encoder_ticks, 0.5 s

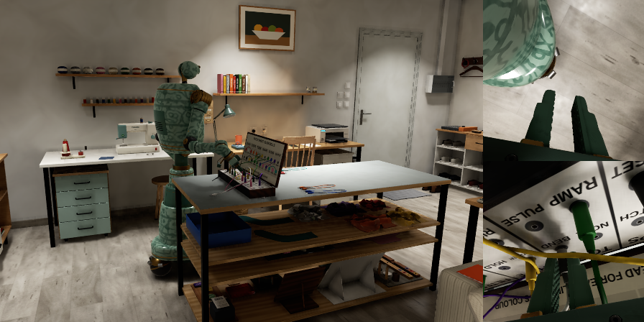R joints -22 5 81 97 81 -83 -27, 83 -648 871, 56 -32 -76, 49 87 0, 10. L joints -13 10 -16 59 27 -60 27, 105 260 554, -19 0 -98, -1 100 0, 20. Torso joints 419. Base. Camera -1269 -2447 1404, 58 79 -20, 80 -59 1
1795,2106,2973,3151,2969,1104,1738,10,1902,2167,1869,2722,2355,1364,2351,20,419,0,0,2048

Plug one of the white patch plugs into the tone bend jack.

1808,2106,2976,3129,2962,1112,1714,0,1900,2166,1869,2727,2353,1360,2355,20,418,0,0,2048
